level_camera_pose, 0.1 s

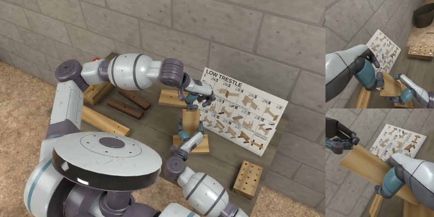R 75 1070 814, -18 1 98, 98 1 18, 25, tips 21 29 150, 30 82 151, 7 68 151. L 117 932 781, 0 100 0, -94 0 -33, 6, tips 24 -40 135, 26 -78 135, 9 -54 93. Base. Camera 1222, -3 77 64, 100 4 0
R519767453482501598598501518025t500500500i500500500m500500500 L529733445500600500406500467006t500500500i500500500m500500500 B500500500

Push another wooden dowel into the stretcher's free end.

R519767454482501598598500518011t504544484i500483496m500490497 L529730445501600500406501467012t502507505
